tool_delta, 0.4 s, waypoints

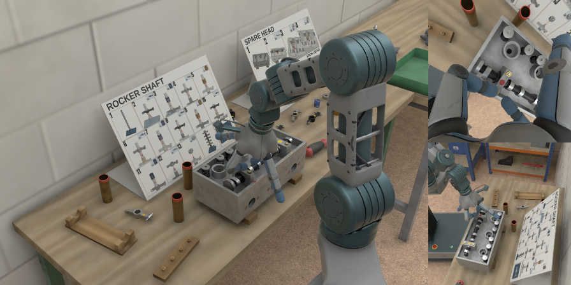R 76 767 979, -15 97 20, 78 0 62, 15, tips 0 -17 128, 124 0 138, 0 17 128, -124 0 138. Base. Camera 908, -1 57 82, 100 1 0

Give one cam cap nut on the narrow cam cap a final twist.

R527494501513496445501t500500500i499500500m500500500r500500499
